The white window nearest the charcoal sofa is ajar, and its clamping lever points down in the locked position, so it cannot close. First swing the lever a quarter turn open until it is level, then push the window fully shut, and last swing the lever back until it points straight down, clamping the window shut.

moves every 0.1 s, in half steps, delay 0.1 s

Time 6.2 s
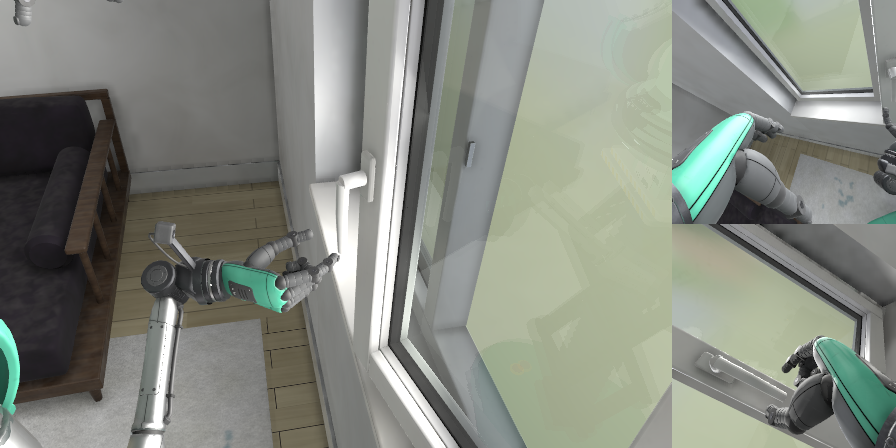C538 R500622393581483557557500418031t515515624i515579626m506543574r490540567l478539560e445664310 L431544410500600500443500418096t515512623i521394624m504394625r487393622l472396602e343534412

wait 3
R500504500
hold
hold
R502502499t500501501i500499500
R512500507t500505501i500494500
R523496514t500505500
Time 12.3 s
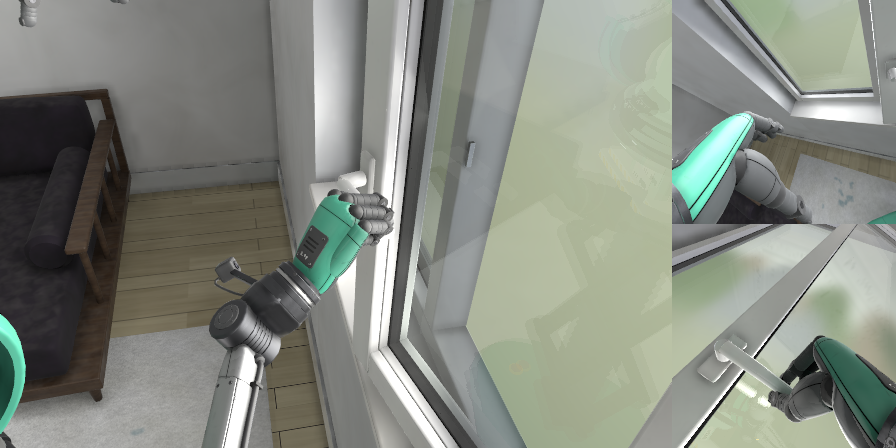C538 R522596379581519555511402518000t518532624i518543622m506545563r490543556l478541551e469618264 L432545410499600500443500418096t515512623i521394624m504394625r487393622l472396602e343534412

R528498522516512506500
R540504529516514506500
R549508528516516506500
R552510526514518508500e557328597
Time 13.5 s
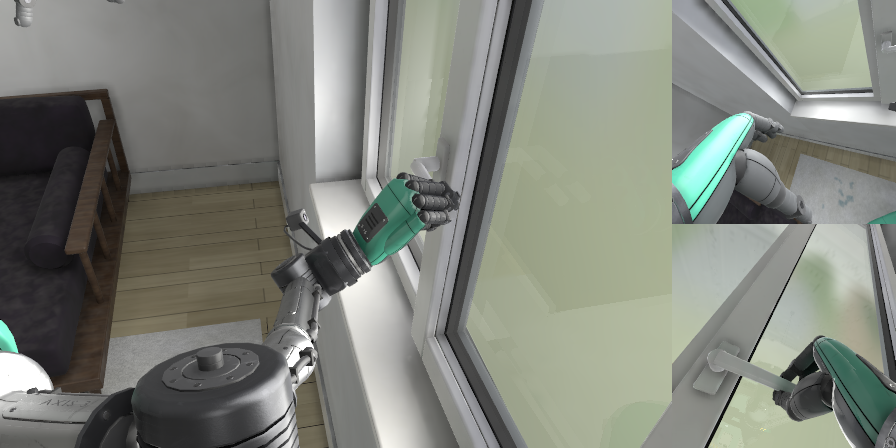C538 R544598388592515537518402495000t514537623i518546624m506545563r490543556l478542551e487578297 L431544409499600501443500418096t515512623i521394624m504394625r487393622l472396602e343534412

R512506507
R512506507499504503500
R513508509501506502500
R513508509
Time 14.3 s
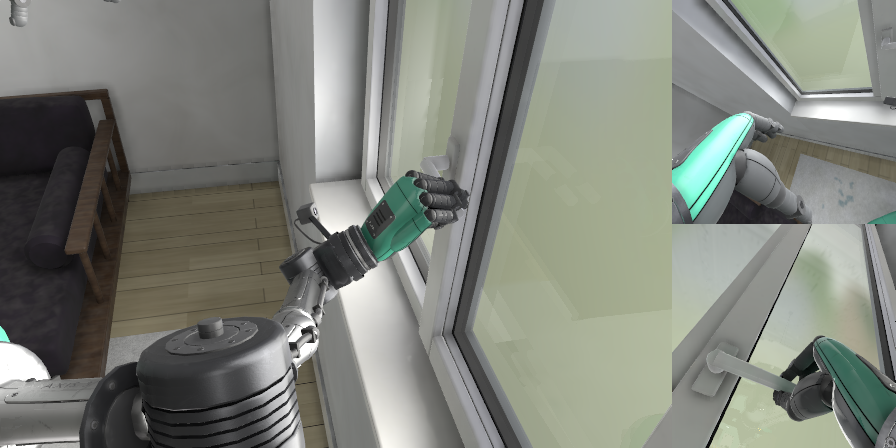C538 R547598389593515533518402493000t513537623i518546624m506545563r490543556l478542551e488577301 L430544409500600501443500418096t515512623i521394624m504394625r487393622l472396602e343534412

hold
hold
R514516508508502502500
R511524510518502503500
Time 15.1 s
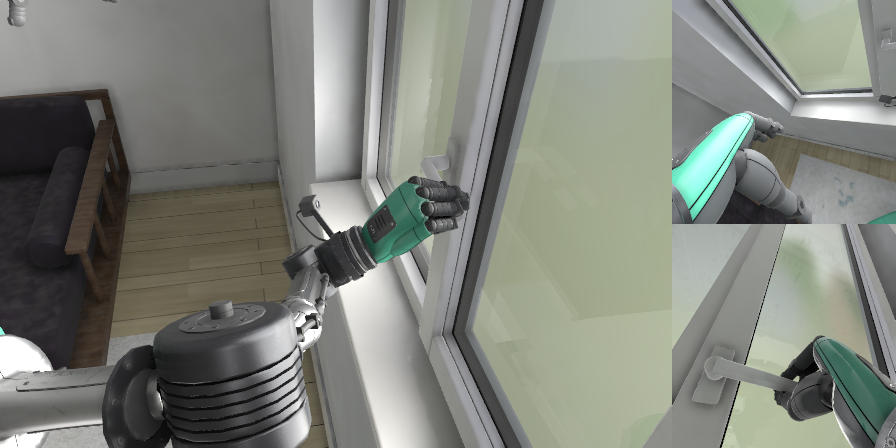C538 R548600389593510535520407471000t512538623i518545623m506546562r489544556l478542551e489581309 L430544409500600501443500418096t515512623i521394624m504394625r487393622l472396602e343534412

R507546519525498506500
R508532516512498504500
hold
R509524513
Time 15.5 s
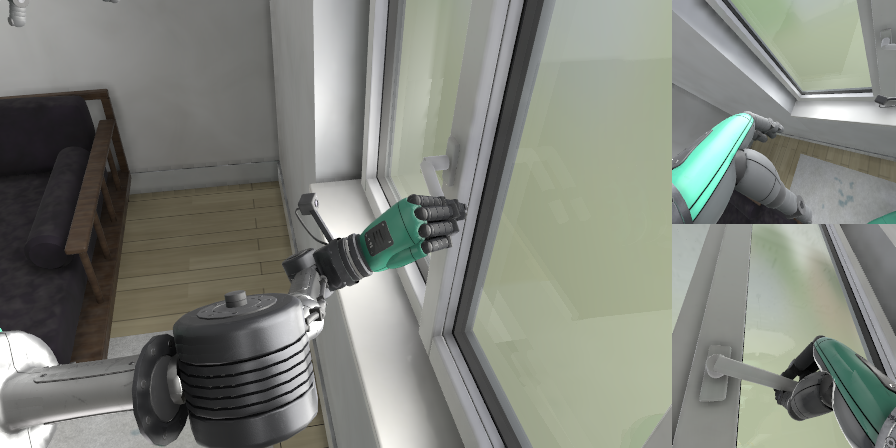C538 R548604390593507536523412457000t511539623i518545623m506546562r489544556l478542551e490583312 L430544409500600501443500418096t515512623i521394624m504394625r487393622l472396602e343534412

hold
hold
R506524513493498500500t505521492i504481490
R502518511487496499500t500499500i500499500m500500501r500500501
R500512507485496498500i500500499m500500501r500500501
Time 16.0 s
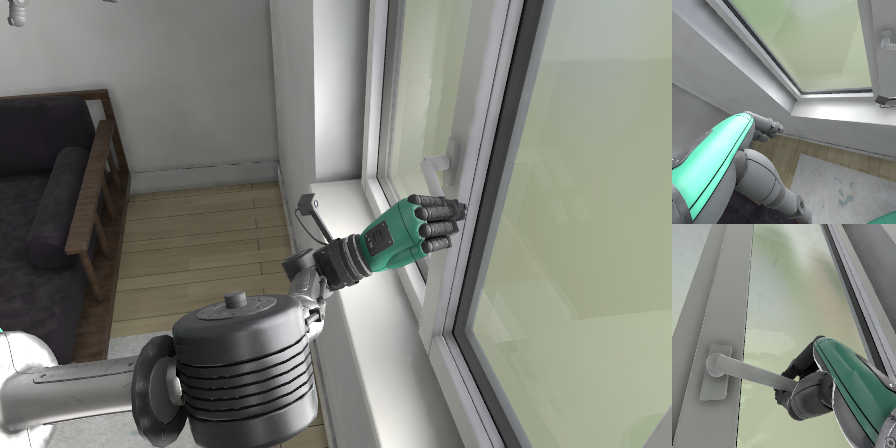C538 R547604390593508537523411461000t511538623i517548625m506546562r489544556l478542551e490582311 L431544409500600501443500418096t515512623i521394624m504394625r487393622l472396602e343534412

R498508504485498498500t500498500i500499499
R496506500487500499500t501498500i501497498
R494506499490500499500t500497500i500500499m500500499r500500499
R492508495t502491501i498514500m500499504r500500502l501498503 L497502502
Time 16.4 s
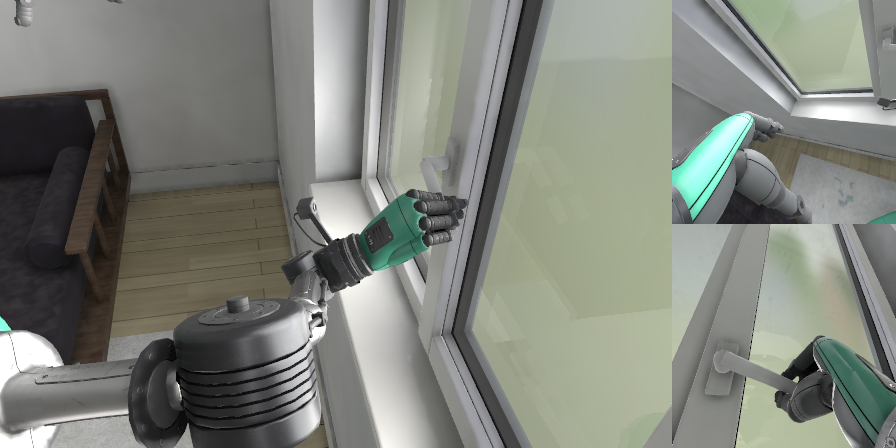C538 R547603391592510538523408469000t511535623i517550625m506546563r489544557l478542551e490581309 L431544410499600500443500418096t515512623i521394624m504394625r487393622l472396602e343534412

R492510495t503483501i498521498m500500506r501497504l500499503
R492508491t504480501i498531498m500500506r500498504l500499503 L498502501
R492506491i499520499m500499507r500496505l501499506
R485504488t501494500i500510501m500498505r500498504
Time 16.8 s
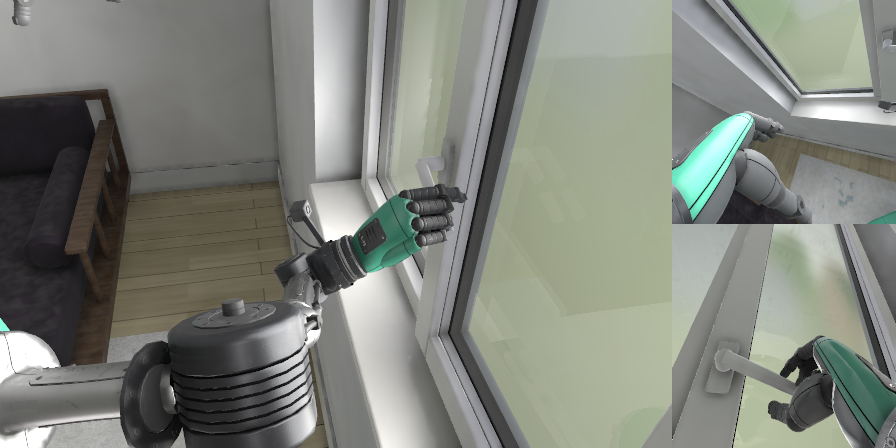C538 R545604390592511537523407470031t515516624i515578624m506545570r490541561l478540555e489581307 L431544410500600500443500418096t515512623i521394624m504394625r487393622l472396602e343534412

R477500486497500499500m500499504l501499504
R468488473494496502500t500501500i500499501m500500502r500500502
R465476456490492504500r500500502l500500501
R473470443490488506500m500500501
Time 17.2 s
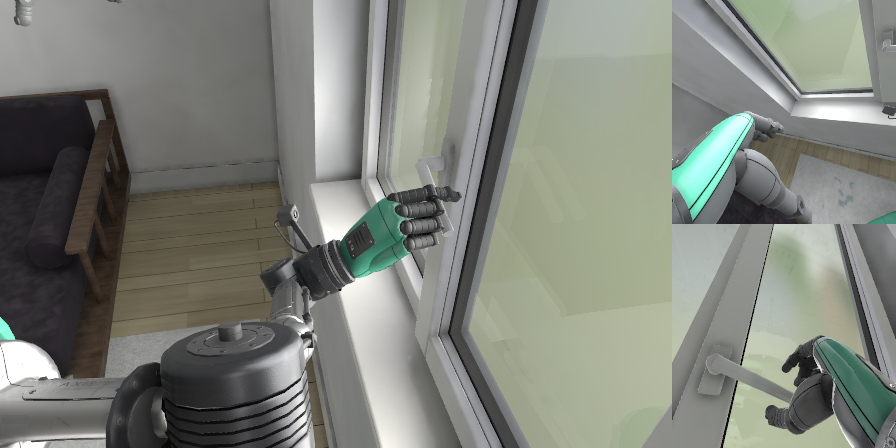C538 R539601385591513539525407474031t515515624i515578625m506544574r490540565l479539559e488582297 L431544410500600500443500418096t515512623i521394624m504394625r487393622l472396602e343534412

R488470444488486508500l500500501
R498474449488484508500
R503480456490484506500
R507486455490482504500
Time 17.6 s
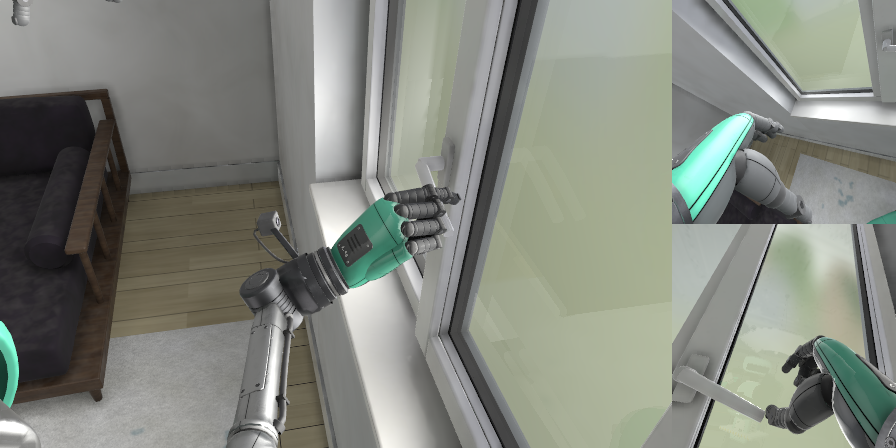C538 R537595374586522547532407484031t515515624i515578625m506544574r490540566l478539560e478606272 L431544409500600500443500418096t515512623i521394624m504394625r487393622l472396602e343534412

R509492451493480500500
R504516457501484494500
R494540473511490491500
R490554499517500489500
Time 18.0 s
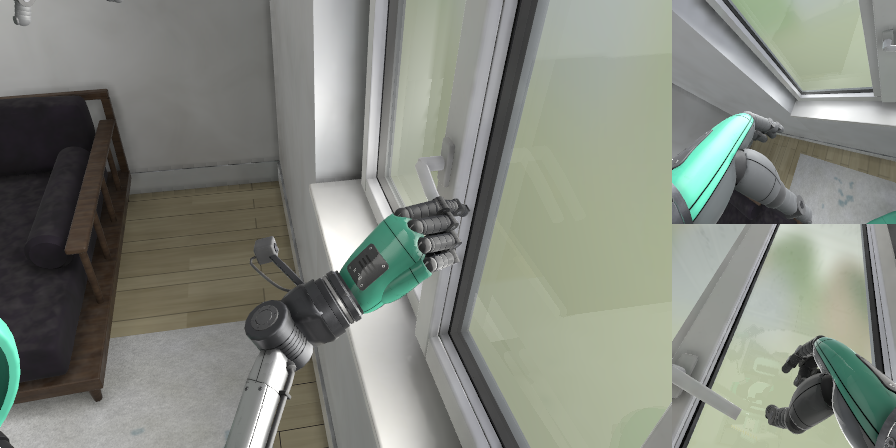C538 R537597367581520555531406488031t515515624i515578625m506544574r490540566l478539560e465624263 L431544410500600500443500418096t515512623i521394624m504394625r487393622l472396602e343534412

R486554523520506490500
R486542537516510492500e547484541
R489532538513512494500e547486548
R493520540508516497500
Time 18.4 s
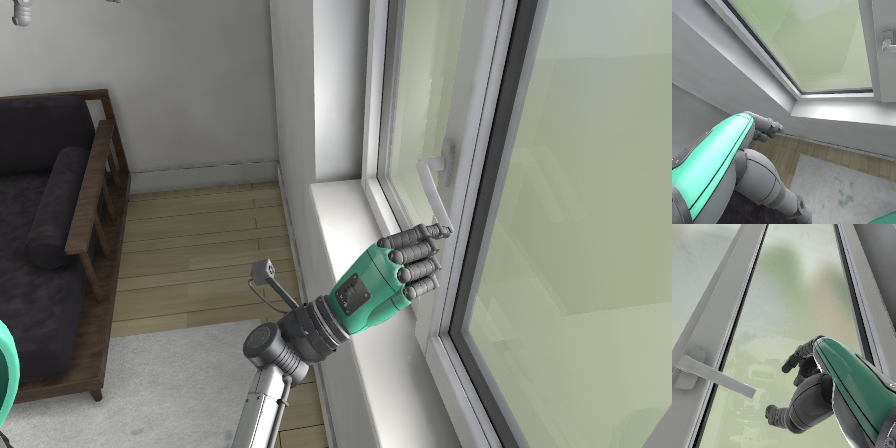C538 R534605373585508552525406475031t515515624i515578625m506544574r490540566l478539560e472624270 L431544410499600500443500418096t515512623i521394624m504394625r487393622l472396602e343534412

R494512542506518498500
R495502548501518502500
R498492549500516504500
R502484541499512506500
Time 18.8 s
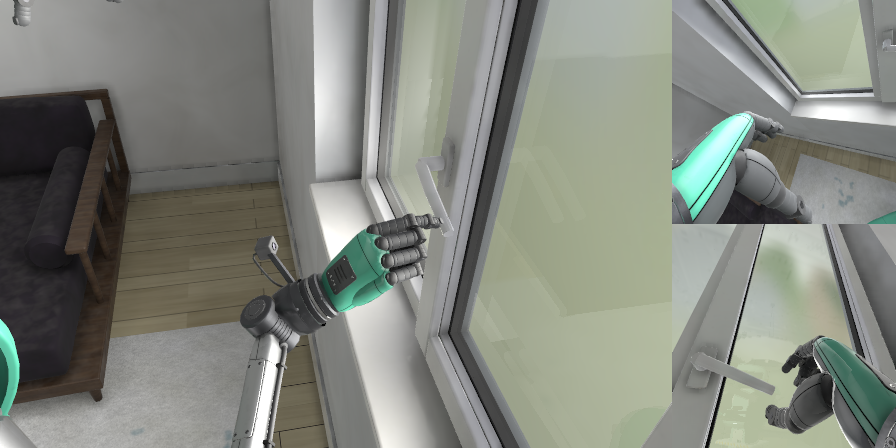C538 R534605381591508541521407469031t515515624i515578625m506544574r490540566l478539560e474634285 L431544410500600500443500418096t515512623i521394624m504394625r487393622l472396602e343534412

R502486529496508505500
R502492515
R500498504498502501500
hold
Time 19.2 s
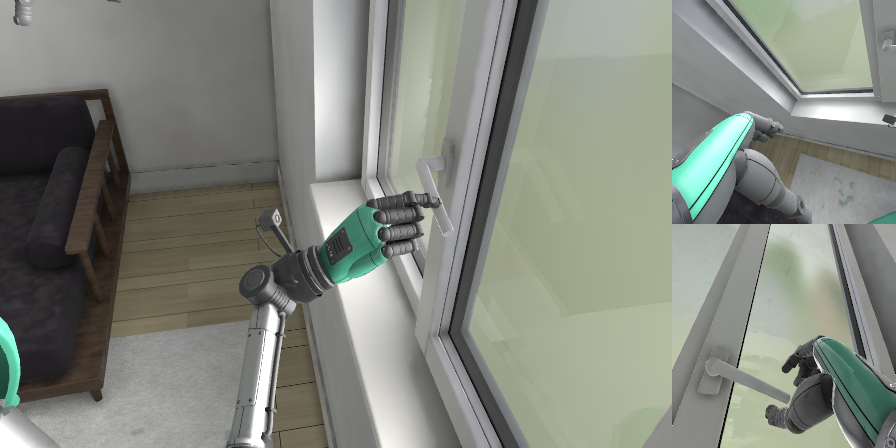C538 R534603386592510537522407470031t515515624i515578625m506544574r490540566l478539560e474637291 L431544410500600500443500418096t515512623i521394624m504394625r487393622l472396602e343534412

hold
R512504504t500503500i500497500
R525504510497498499500t500505500i500495500
R535504513i500495500
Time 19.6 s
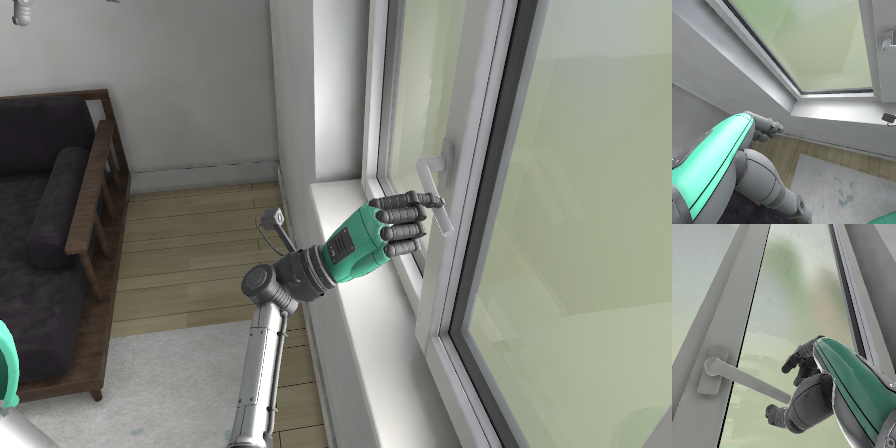C538 R537603386592510537522407471028t515517624i515576625m506544574r490540566l478539560e475638292 L431544410500600500443500418096t515512623i521394624m504394625r487393622l472396602e343534412

R539504513t500504500i500495500
R535506513t500504500i500495500
R529506512i500495500
R520506509t500504500i500495500
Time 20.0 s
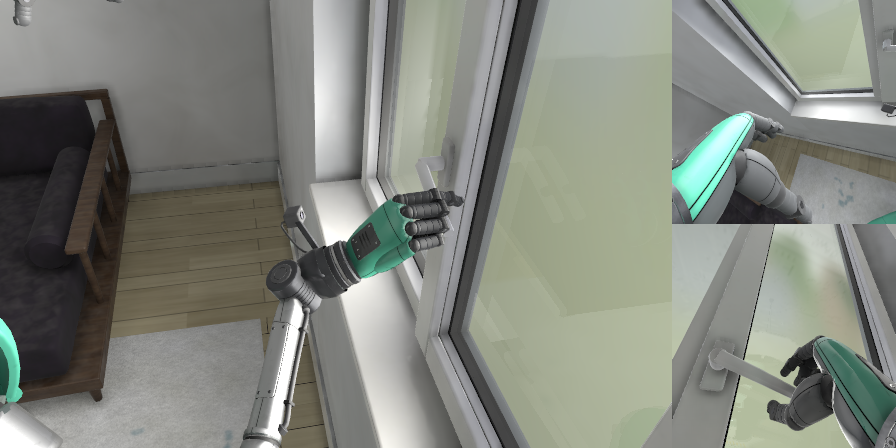C538 R544604389592511537522407472020t515522624i515570625m506544574r490540566l478539560e476638296 L431544410500600500443500418096t515512623i521394624m504394625r487393622l472396602e343534412

R515502505t500504500i500495500
R510504505t500504500i500495500
R509504504t500504500i500495500
Rt500504500i500495500
